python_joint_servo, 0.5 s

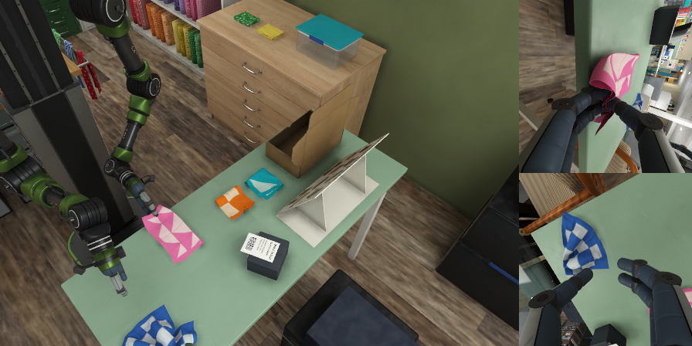R joints -10 7 103 -24 -61 -151, 609 -179 174, 23 -6 -97, -93 27 -24, 33, tips 0 -26 146, 12 24 147, -12 24 147. L joints -67 -22 80 -110 -74 -54, 373 67 31, 84 -1 -54, 54 -1 84, 0, tips 0 7 146, 12 -5 148, -12 -4 148. Torso joints 723. Base. Camera 1181 -232 1204, -44 47 -77, 71 70 2
right.servo_j([-0.180, 0.118, 1.790, -0.421, -1.062, -2.634])
right.gripper.move(0.033)
right.move_thumb(0.000, -0.026, 0.146)
right.move_index(0.012, 0.024, 0.147)
right.move_middle(-0.012, 0.024, 0.147)
left.servo_j([-1.162, -0.386, 1.400, -1.920, -1.293, -0.939])
left.gripper.move(0.000)
left.move_thumb(0.000, 0.007, 0.146)
left.move_index(0.012, -0.005, 0.148)
left.move_middle(-0.012, -0.004, 0.148)
torso.move(0.723)
base.move(0.000, 0.000, 0.000)

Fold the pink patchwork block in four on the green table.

right.move_thumb(0.000, -0.025, 0.146)
right.move_index(0.012, 0.024, 0.146)
left.servo_j([-0.883, -0.452, 1.787, -1.543, -0.849, -1.411])
left.move_thumb(0.000, -0.009, 0.139)
left.move_index(0.012, 0.007, 0.142)
left.move_middle(-0.012, 0.010, 0.142)
